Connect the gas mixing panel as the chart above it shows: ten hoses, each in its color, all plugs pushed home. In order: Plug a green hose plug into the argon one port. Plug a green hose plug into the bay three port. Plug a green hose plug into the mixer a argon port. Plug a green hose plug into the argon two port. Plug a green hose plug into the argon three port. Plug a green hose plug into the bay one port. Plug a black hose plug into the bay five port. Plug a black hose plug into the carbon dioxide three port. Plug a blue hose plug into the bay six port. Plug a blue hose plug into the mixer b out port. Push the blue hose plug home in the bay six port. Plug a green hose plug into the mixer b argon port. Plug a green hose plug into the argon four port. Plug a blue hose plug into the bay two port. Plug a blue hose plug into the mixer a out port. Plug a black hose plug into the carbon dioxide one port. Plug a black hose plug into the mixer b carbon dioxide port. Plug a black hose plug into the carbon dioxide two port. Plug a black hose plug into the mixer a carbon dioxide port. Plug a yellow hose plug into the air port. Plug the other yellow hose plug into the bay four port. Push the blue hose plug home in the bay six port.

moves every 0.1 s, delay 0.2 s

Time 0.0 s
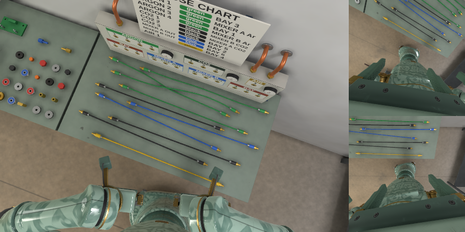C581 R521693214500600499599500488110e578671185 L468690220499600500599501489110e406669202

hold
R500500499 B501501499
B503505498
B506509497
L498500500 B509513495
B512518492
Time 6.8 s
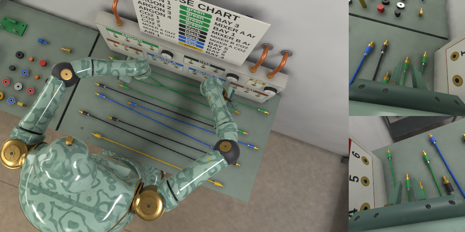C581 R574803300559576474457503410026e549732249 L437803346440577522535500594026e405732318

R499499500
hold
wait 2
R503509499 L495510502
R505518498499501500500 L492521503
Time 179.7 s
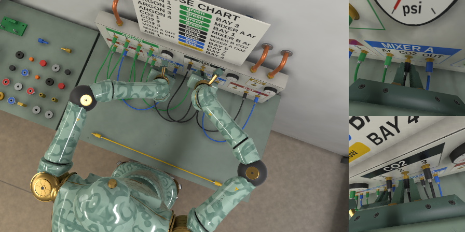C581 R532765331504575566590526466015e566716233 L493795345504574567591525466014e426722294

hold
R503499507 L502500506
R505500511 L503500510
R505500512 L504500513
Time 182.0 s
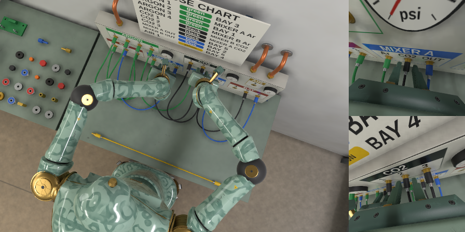C581 R533765333504575566591526466028e566717233 L494795347505574567590525466028e427722294

R495488477 L495489477
R493484467 L492484468
R491484463 L491483463
R490485460500502499500 L489484460499498500500e491479497
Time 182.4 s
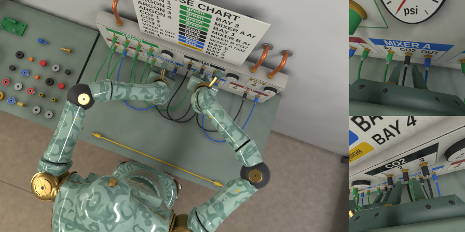C581 R532762326504575566591526466028e568714230 L492791340505574567590525466028e425718294

R490486456499504498500 L487484457499496498500
R491489452498507496500 L485483455499493496500
R492491451497510495500 L484482454498490494500
R496495453496512494500 L481482458498487494500
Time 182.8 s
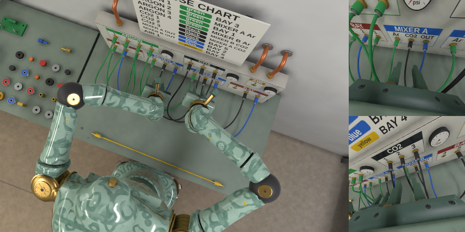C581 R528755308508575566590523462028e573708221 L487784322504574567592523469028e421709293

R500499458496513494500 L479482466498486494500
R504504464496515496500 L475481475499485495500
R508509470496517497500 L472478483500484497500
R511512476497517497500 L470477490500482497500
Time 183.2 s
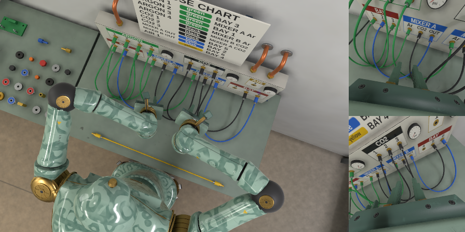C581 R527754289526576560583515446028e571699216 L478777306499575566598513486028e418700290

R514515479497517498500 L468476495500482498500
R514516480497518499500 L467475497500482498500e479487496
R514516479497518499500 L467475497501482498500
R514515480498518498500 L467476497501482498500
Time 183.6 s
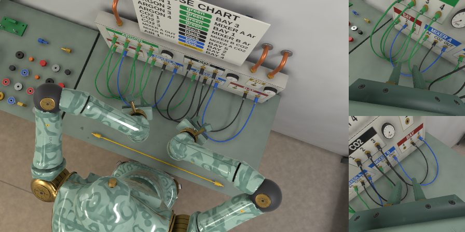C581 R532760278542577548566510426028e569696217 L465766303486575564599509512028e411692287

R514515480498518498500 L468476497500482498500
R514516479497517499500 L467476496500482498500
R513516479497517499500 L467476496501482498500
R513515479497517498500 L468476496501481498500
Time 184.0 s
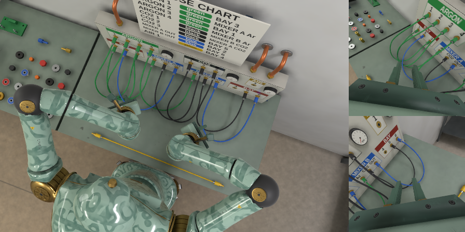C581 R538767269555577532544506410028e567696220 L451756302472576559593505538028e401687285

R513515480498518498500 L468476496500481498500
R513515480498518499500 L468476496500482498500
R512515480498516499500 L469477496501483498500
R507509487498510499500 L481485497501489499500
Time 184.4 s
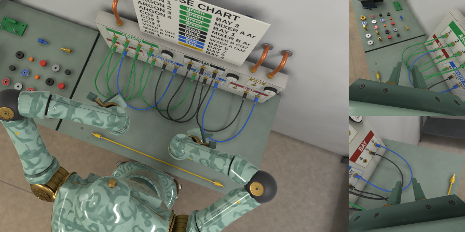C581 R544774260563577513519502402028e567699223 L436746300460576551579501561028e390681280

R503503495 L493494499
R501500499500501500500 L499498500
R500499500
hold
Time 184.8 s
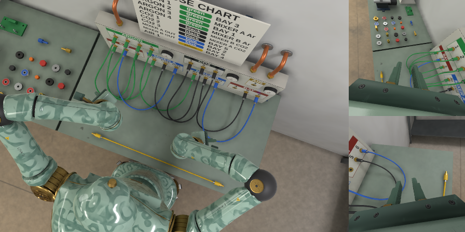C581 R547777256564576504506500400028e568701224 L430740300455577546571499571028e384679276

hold
hold
R499500501 L500500501
hold
hold
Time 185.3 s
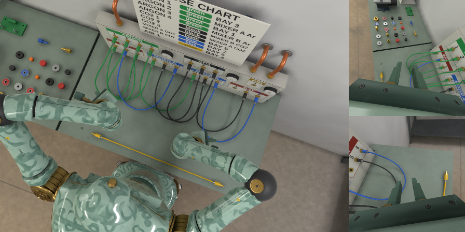C581 R547777256564576504506500400028e568701223 L430740300455576546571500571028e384678276

hold
B496500500
B485501499
B470501498
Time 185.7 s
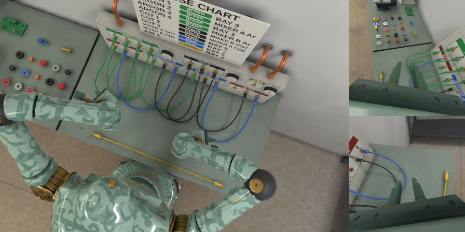C581 R547777256564577504506500400028e567701224 L430740300455576546571500571028e384679276

B460500498
B457500498
B463501498
B477501499
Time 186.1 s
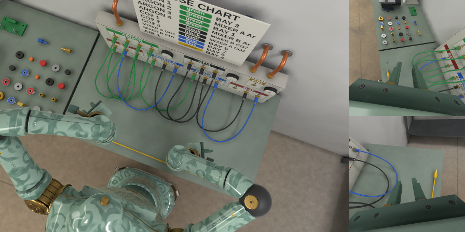C581 R542777242564576504505500400028e563701212 L425740287455576546571499571028e380679265

hold
hold
hold
hold
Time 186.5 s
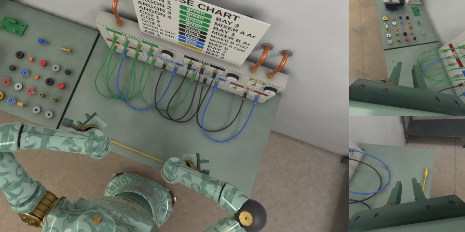C581 R539777235564576504505500400028e559701202 L422740280455576546571499570028e376679256

hold
hold
hold
R504505492500505500500 L499520495500495500497
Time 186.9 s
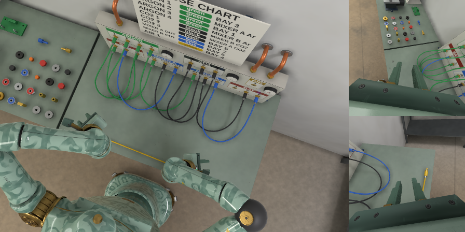C581 R539777235564576503505500400028e559701202 L422740279455576546571499570028e376678256

R508511484500510500500 L497540490500491500500
R510514482500511500500 L497548490500489500500
R511514482500512500500 L497549490500489500500
R510514481500512500500 L497549488500489500500
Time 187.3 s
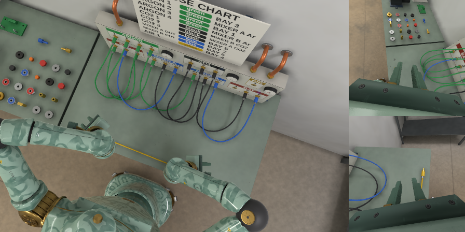C581 R541781231564577497496500400028e561703202 L422752277451576542565499576025e379683260

R509514480500512500500 L497549488499489500500
R510514480500512500500 L497550489499489500500e514540522
R510514482500511500500 L497549489500489500500e512543520
R509517483500511500500 L496548490500490500500
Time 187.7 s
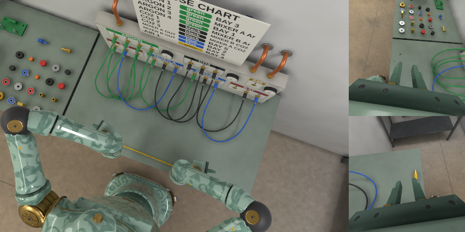C581 R546787223563577486478500403028e565708199 L420774272444576533551500586025e387696271

R508520485500509500500 L496546492500492499500
R508524490500505500500 L495541496500495499500
R507527494500502500500 L494535499
R503520497 L496522500
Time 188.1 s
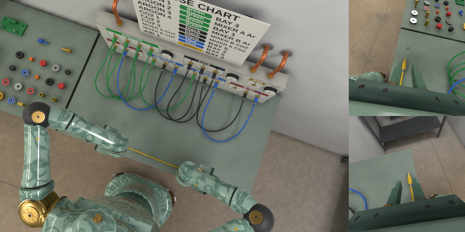C581 R550795216560576477464500407028e569715196 L419795269440576524538500593025e392714278

R501510499 L499509500
R500503500 L500503500500500500500
hold
hold
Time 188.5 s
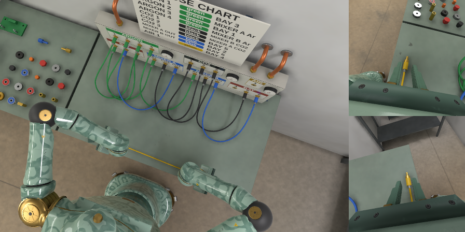C581 R552803215560576476463500407028e570720197 L417804269440576524537500593025e393722279

hold
R505510497 L494509502500500499500
R509521495500501501500 L490520503
R506522496 L492522502
R502517498 L497517501
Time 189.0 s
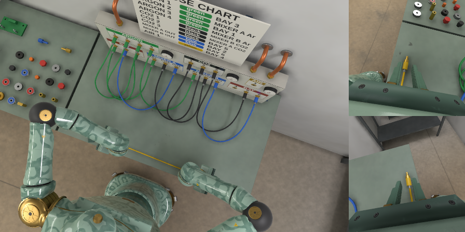C581 R552805215560576476463500407028e570722197 L417805269440577524537500593025e392723280

R500511499 L499511500
R500506500 L500506500
R500503500500500500500
hold
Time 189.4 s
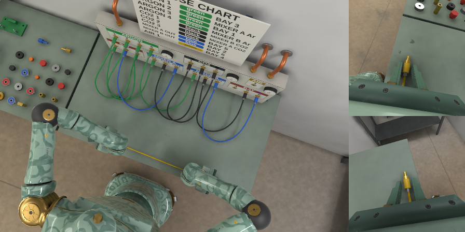C581 R554812214559577475462500408028e571727197 L414813270440577524537500593025e392729280

L500501500
R500502500500500500472 L500501500500501500474
hold
hold
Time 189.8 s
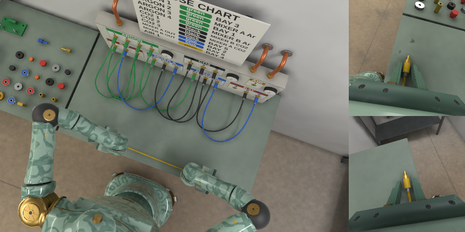C581 R554813214559577475462500408028e571727197 L414814270441577524537500593025e392729280

hold
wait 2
R499488501500499501500 L502488499
R498475503500497501500e503484492 L504474500499502500500
R498467506500492500500 L506467502500507500500
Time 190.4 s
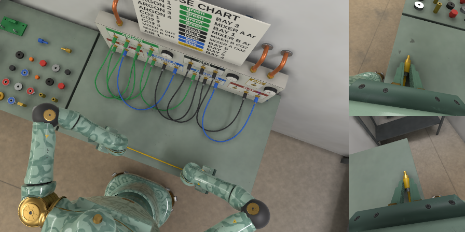C581 R554813214560576475461500408015e571727198 L415814270441577525538500593015e392729280

R499465509500487500500 L508466504500511500500
R500465512500484499500 L510465507500514500500e500472494
R500465513500483499500 L511465508500515500500
R499465514500483499500 L511466508500516501500
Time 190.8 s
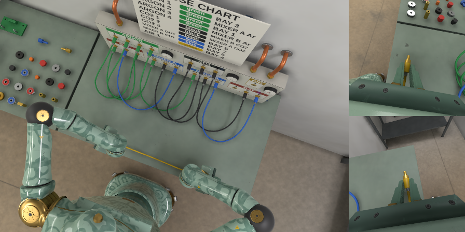C581 R553800217561577483473500404015e571718194 L417801271444577530547500588014e392718279

R498466515500483500500 L513467507500516500500
R495470516501482500500 L517470506501516499500
R492473517502482501500 L520473506501516499500
R489476520503483502500 L524476505500516499500
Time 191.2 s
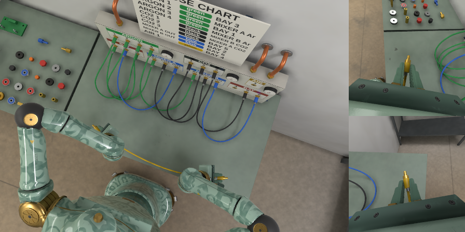C581 R553785223564577500499500400015e570706189 L423786275453577543567500575015e391705275

R486478521504483502500 L528480504500517498500
R483481522504483503500 L532483503501517497500
R481483522504483504500 L534485501501517497500
R480484523505483504500 L536485501501517497500
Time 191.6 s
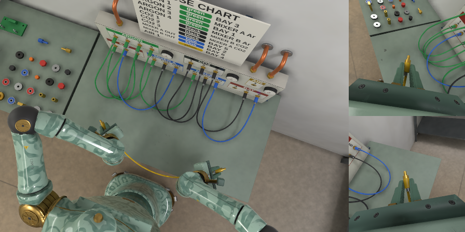C581 R548774231559578520526505404015e569700184 L433775277466578553583498555015e392697271

R479485523505483504500 L536485501501517497500
R478485524505483504500 L536486501501517496500
R478484524506483504500 L536486500501517496500e505500500
R479484523506483504500 L536486500500517497500
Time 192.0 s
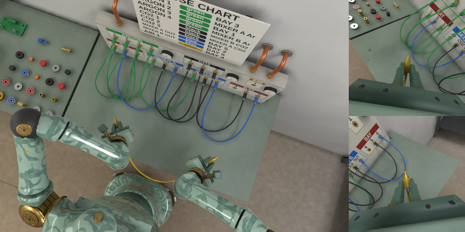C581 R540767242547579539550513414015e569698182 L449769277484578561594494532015e397693268

R479484522505483504500 L536486500500518497500
R478485522505483505500 L537486499501518496500
R477484523505483505500 L537486499501517496500
R477484522505483504500 L536486499501517496500
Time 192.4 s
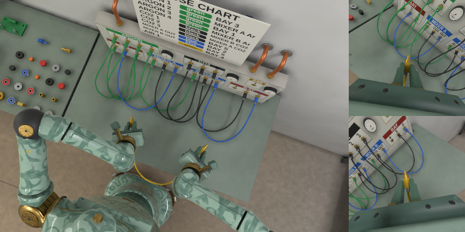C581 R530760252531578555569522431015e570699181 L465763277504578563599490506015e399692268

R478484521505483504500 L535485499501517496500
R478484521505483505500 L536485499500518497500
R479485520505484505500 L534487499500516497500
R487491512503490503500 L521492499501510497500
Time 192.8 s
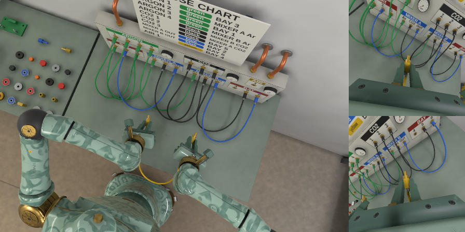C581 R520753262510574566583530453015e571701182 L481757277524576560597484480015e402693268

R496497504
L499499499
hold
hold
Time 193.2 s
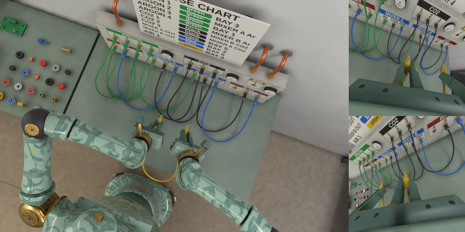C581 R515749268497572570587536467015e571703183 L491753276536575556592482465015e403694269

hold
R500500499
R500501498
hold
hold
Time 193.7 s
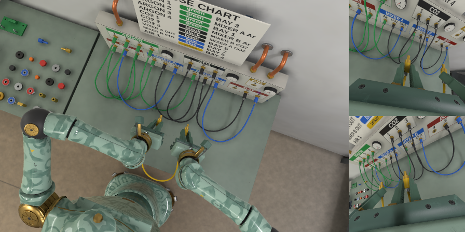C581 R515749267497572570587536467015e571703183 L491753276536575556592482466015e403694269

hold
B501497500
B504489500
B508478501
B513468501
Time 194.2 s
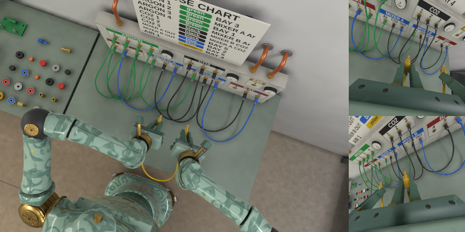C581 R515750267497572570587536467015e572703182 L491753276536575556592481466015e404694269

B517458501
B520451501
B521446502
B522444502
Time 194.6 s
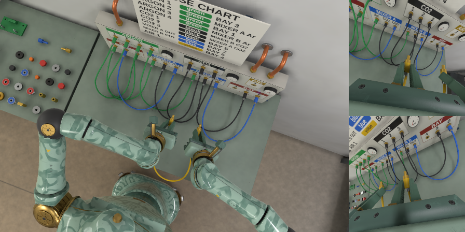C581 R529750268497572570587536467015e586703183 L505753277536575556592481466015e418694269

B523444501
R500499500 B521448501
B519453501
B516461501
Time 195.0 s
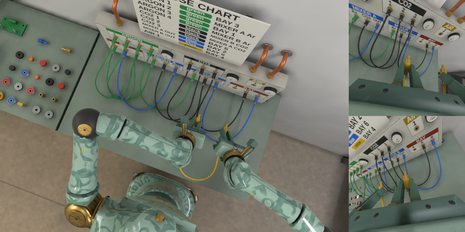C581 R555750268496572570587536467015e612703184 L531753277535575556592482466015e444694269

B512471501
B507481501
hold
hold
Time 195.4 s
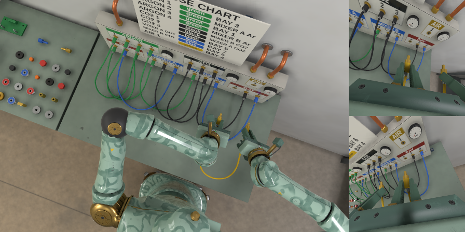C581 R574750269496572570587536468015e631703185 L550753278535575556593482467015e462694269

hold
hold
hold
hold
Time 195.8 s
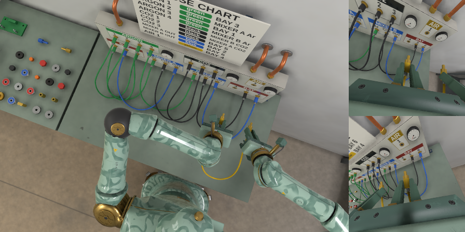C581 R575749269496572570588536468015e633703185 L551753278535575556592481467015e464694269

hold
hold
hold
R504504514501500503500 L506515514499500499500
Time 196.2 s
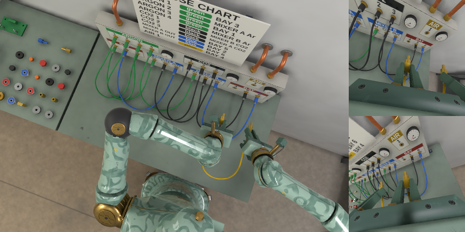C581 R575750269496572570588536468015e633703185 L551753278535575556592482467015e464694269

R508509528502500505500 L512531528499501497500
R510513535502500506500 L515538534499501497500
R510511533503501506500 L514537532499501497500
R508509529503501506500 L514537527499501497500
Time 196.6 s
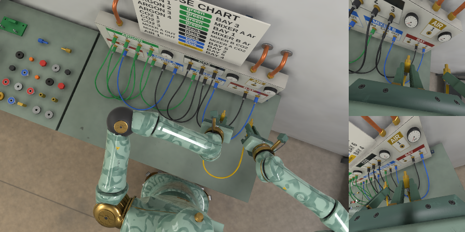C581 R577752275493571570586540468015e633706187 L554760284537575555592480466015e465700272

R505510526503500504500 L515537523500500497500
R504511524502500503500 L516537520500500498500
R502511523 L516537518
R498512523501500501500 L517533516500501499500
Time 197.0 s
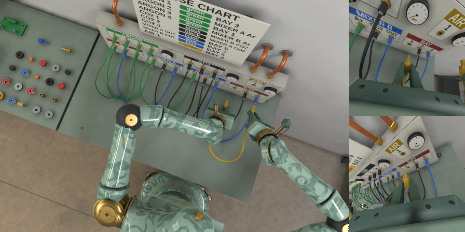C581 R580756289488568573582547469015e633712193 L560776296540574554591476466015e469714276

R495513523501500501500 L517528515
R497511520 L514519514500500499500
R499507516 L510511512
R500503509 L505504508
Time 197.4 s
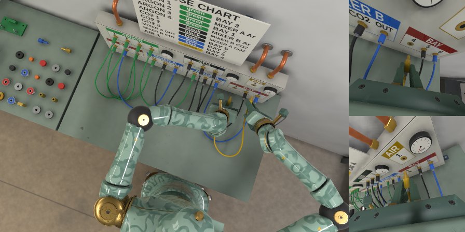C581 R580762299487567573581550470015e630716201 L568791304541574553591475466015e476726276

R500500504 L502500503
hold
hold
hold
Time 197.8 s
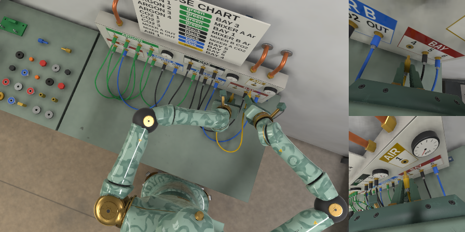C581 R580764304487566574581550470015e628718205 L571794308541574553591474466015e479730276

hold
hold
L500499499
R500498499
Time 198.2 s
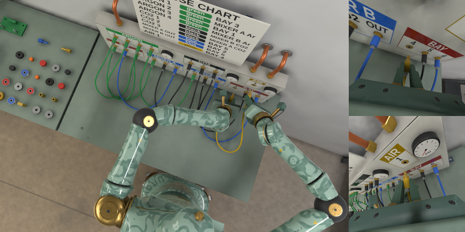C581 R580764304487566574581550470015e628718205 L571794308541574553590474466015e479729276

hold
hold
hold
R504501503 L500500505501501500500
R507502507 L501500509
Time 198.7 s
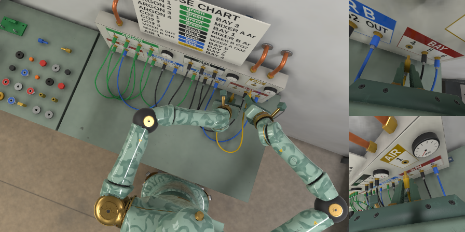C581 R580764304487566574581550470015e628718204 L571794308541574553590474466015e479729276

R506501509 L501500510
R504500508 L502500509
R503499507 L502499508
R502499507 L503499507
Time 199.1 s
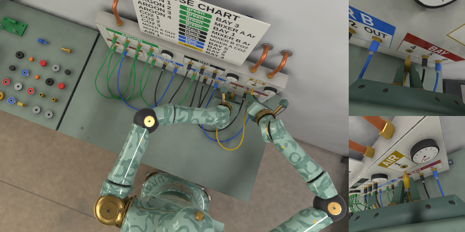C581 R583765308487566574581550470015e627719205 L572794312541574553590474465015e479730276

R502499506 L503499506
R502500505 L502499505501500499500
R502499505 L502499505
R502499505 L503499506
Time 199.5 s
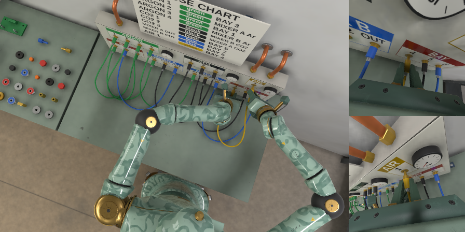C581 R584765311487566574581550470015e626719207 L573795315541574553590474465015e481732275

R503499504 L502499505
R502499503
hold
hold
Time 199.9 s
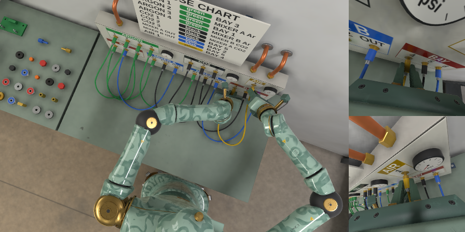C581 R584765312486567573581550470015e625720208 L573795316542573554590474465015e481732275

R504499506 L502499506
R505499510e495498506 L504499510
R506499512 L505499513
R507499514 L506500515
R507499514 L506500514
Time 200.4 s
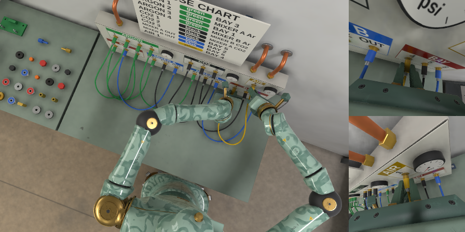C581 R585765313486567573581550470015e624719209 L574794317541574553590474466015e482733275

R504499509 L504499511
R503499503 L502499505
R500499497 L500499499
R500499496 L500499498
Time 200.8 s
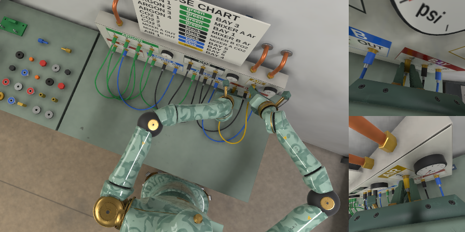C581 R585765314486568572581550470015e623719210 L574794318541575552590474466014e483733274

hold
L500499499
hold
hold
